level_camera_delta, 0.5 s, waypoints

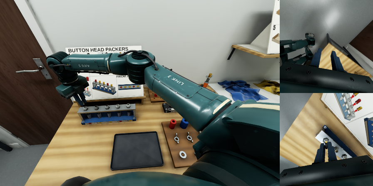R -287 354 367, 2 100 3, 48 -3 88, 10. L -436 255 7, -1 100 0, -50 0 86, 29. Base. Head -30 39. Camera 493, 0 63 78, 100 0 0

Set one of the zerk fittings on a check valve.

R501519499500500500496 L500500500500500499500 B500500500
